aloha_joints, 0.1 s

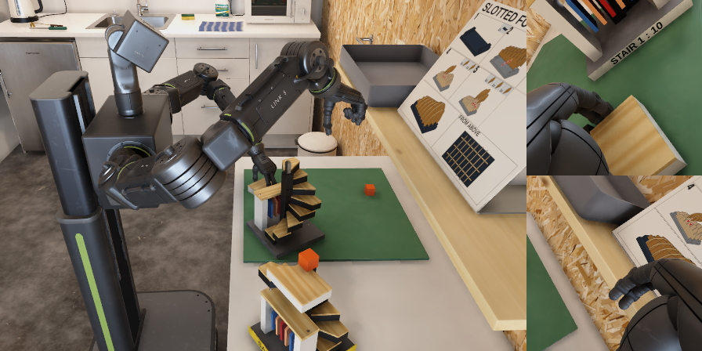R joints 132 49 -97 87 104 -72 17, 550 -201 1180, 13 6 -99, 90 42 14, 60, tips 12 3 104, 19 76 105, 5 75 105, -8 33 55, -18 33 50. L joints 93 69 -115 130 65 -36 17, 407 173 778, 0 0 -100, -62 79 0, 64, tips 12 -3 105, 20 -80 105, 5 -80 105, -8 -34 48, -18 -34 44. Torso joints 596. Base. Camera 318 -1010 1561, 6 85 -53, 100 -7 1
[1.627, 1.210, -2.015, 2.270, 1.132, -0.633, 0.305, 0.80, 0.012, -0.003, 0.105, 0.020, -0.080, 0.105, 0.005, -0.080, 0.105, -0.008, -0.034, 0.048, -0.018, -0.034, 0.044, 2.306, 0.848, -1.690, 1.522, 1.822, -1.262, 0.302, 0.74, 0.012, 0.003, 0.104, 0.019, 0.076, 0.105, 0.005, 0.075, 0.105, -0.008, 0.033, 0.055, -0.018, 0.033, 0.050, 0.596, 0.000, 0.000, 0.000]

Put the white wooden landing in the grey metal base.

[1.672, 1.227, -1.995, 2.294, 1.196, -0.672, 0.280, 0.62, 0.015, -0.034, 0.101, 0.019, -0.063, 0.105, 0.005, -0.064, 0.104, -0.008, -0.034, 0.048, -0.018, -0.034, 0.043, 2.306, 0.848, -1.690, 1.523, 1.822, -1.262, 0.302, 0.75, 0.013, 0.002, 0.104, 0.019, 0.076, 0.105, 0.005, 0.075, 0.105, -0.008, 0.034, 0.055, -0.018, 0.033, 0.050, 0.596, 0.000, 0.000, 0.000]
